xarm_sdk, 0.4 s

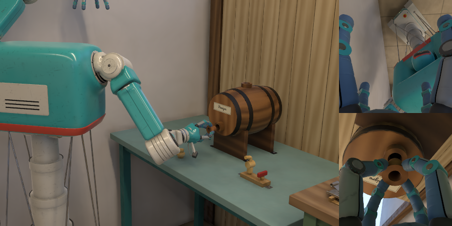R 367 -565 136, 75 -66 1, 63 72 29, 29, tips 0 -22 122, 20 0 122, 0 21 122, -21 0 123. L 350 -57 641, 0 0 -100, 0 -100 0, 126, tips 0 73 123, 73 0 123, 0 -73 123, -73 0 123. Base. Camera -1355 -784 705, 94 21 -28, 22 -97 1
right.set_servo_cartesian([367.0, -565.1, 136.5, 88.8, 73.1, 47.2])
right.set_gripper_position(198)
right.move_thumb(0.0, -22.1, 122.1)
right.move_index(20.5, 0.0, 122.5)
right.move_middle(0.0, 20.6, 122.4)
right.move_ring(-21.1, 0.0, 122.6)
left.set_servo_cartesian([350.0, -57.4, 640.9, 179.9, 0.0, 0.0])
left.set_gripper_position(850)
left.move_thumb(0.0, 72.7, 123.1)
left.move_index(72.8, 0.0, 123.1)
left.move_middle(0.0, -72.8, 123.1)
left.move_ring(-72.8, 0.0, 123.1)
base.move(0.0, 0.0, 0.0)

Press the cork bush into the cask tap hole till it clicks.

right.set_servo_cartesian([375.2, -572.4, 138.3, 90.6, 73.5, 49.4])
right.set_gripper_position(98)
right.move_thumb(0.0, -3.1, 112.3)
right.move_index(-6.6, -1.0, 106.5)
right.move_middle(-0.5, -5.8, 106.9)
right.move_ring(6.9, -1.0, 105.8)
left.set_servo_cartesian([349.9, -57.4, 640.9, 179.9, 0.0, 0.0])
base.move(-0.1, 0.0, 0.0)
